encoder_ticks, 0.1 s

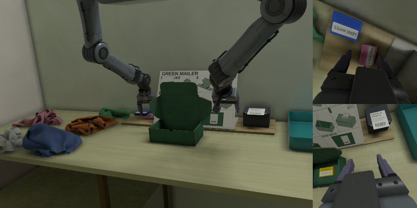R joints -33 48 -51 108 43 -24 36, 211 -273 160, 67 0 -75, 1 -100 0, 70. L joints 2 6 -14 63 -4 -52 31, 436 219 43, 22 2 -98, 21 -98 3, 78. Torso joints 725. Base. Camera -991 -504 525, 87 41 -26, 41 -91 -8
1677,2593,1467,3275,2535,1777,2460,70,2076,2119,1887,2770,2002,1454,2396,78,725,0,0,2048

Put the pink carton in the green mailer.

1677,2593,1467,3276,2535,1777,2461,70,2090,2111,1888,2731,2003,1472,2397,78,725,0,0,2048
